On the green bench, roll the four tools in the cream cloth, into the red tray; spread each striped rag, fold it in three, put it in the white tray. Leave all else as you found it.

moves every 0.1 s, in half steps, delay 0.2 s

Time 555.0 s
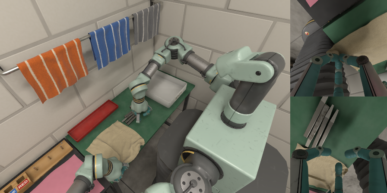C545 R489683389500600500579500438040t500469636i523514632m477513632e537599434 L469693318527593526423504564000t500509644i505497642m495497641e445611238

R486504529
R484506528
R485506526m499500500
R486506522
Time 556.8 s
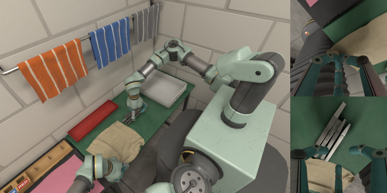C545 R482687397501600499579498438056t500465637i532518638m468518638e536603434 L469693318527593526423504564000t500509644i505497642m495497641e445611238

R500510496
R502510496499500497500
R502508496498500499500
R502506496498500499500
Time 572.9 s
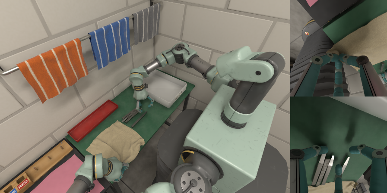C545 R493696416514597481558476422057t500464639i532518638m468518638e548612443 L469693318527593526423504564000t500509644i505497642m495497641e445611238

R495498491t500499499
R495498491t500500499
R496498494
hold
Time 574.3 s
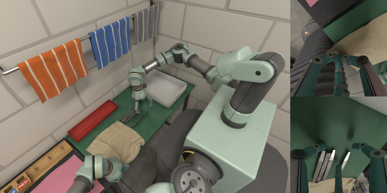C545 R491692415514597481558476422076t500455647i540523646m460523647e547609442 L469693318527593526423504564000t500509644i505497642m495497641e445611238

R490486487511486511500
R486490481512484512500
R481492477512484512500
R477494473512484512500
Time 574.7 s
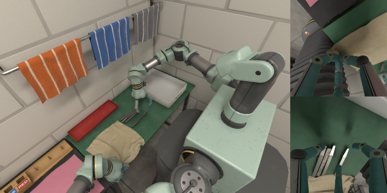C545 R490689413510599487565483426076t500454647i540523646m460523647e547606442 L469693318527593526423504564000t500509644i505497642m495497641e445611238

R473494471512484512500
R471496470512484512500
R471496470511484511500
R472498469509484510500
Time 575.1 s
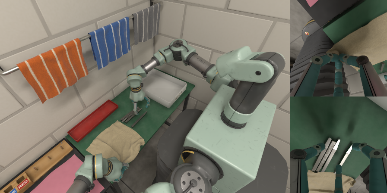C545 R485689409505600494572492431076t500454647i540523646m460523647e542605439 L469693318527593526423504564000t500509644i505497642m495497641e445611238

R471502470506482507500
R471508470503482503500
R475510477499484502500
R481508479500488500500
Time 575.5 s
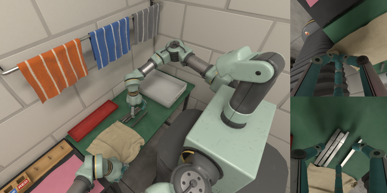C545 R480689404501600500579499438076t500454647i540523646m460523647e537604435 L469693318527593526423504564000t500509644i505497642m495497641e445611238

hold
hold
hold
R502498501
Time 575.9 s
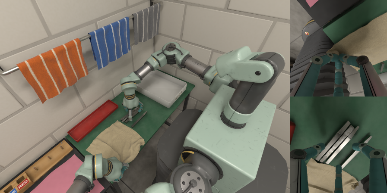C545 R476690401501600500583499444076t500454647i540523646m460523647e534605433 L469693318527593526423504564000t500509644i505497642m495497641e445611238

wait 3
R504498500499502502500
R504498500499504502500
R504500502499506502500
R502500501500508500500
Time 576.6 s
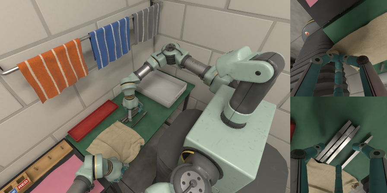C545 R476691401500600500582500443076t500454647i540523646m460523647e534606433 L469693318527593526423504564000t500509644i505497642m495497641e445611238

R502504501500512500500
R502506501500512500500
R504510502500514500500
R504510502499512502500
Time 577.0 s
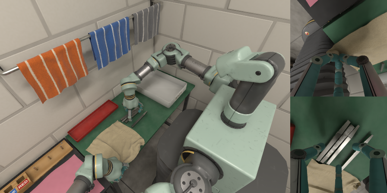C545 R476691401500600500579500439076t500454647i540523646m460523647e534607433 L469693318527593526423504564000t500509644i505497642m495497641e445611238

R504512502499510502500
R502512501499506502500
R502512501500504500500
R502512501
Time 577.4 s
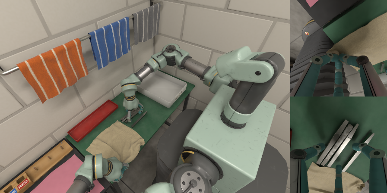C545 R476694401500600499575500434076t500454647i540523646m460523647e534609433 L469693318527593526423504564000t500509644i505497642m495497641e445611238

R503510499
R503506499
hold
hold
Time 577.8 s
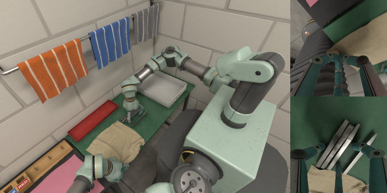C545 R476696401500600499574500433076t500454647i540523646m460523647e534610433 L469693318527593526423504564000t500509644i505497642m495497641e445611238

hold
R504500502t500501500i499499500m501499500
Rt500507499i492495499m508495498
R502502501t500503498i497498499m503498498
R502502501t500507499i492495499m509495498
R502502501t500515497i483490495m517490495
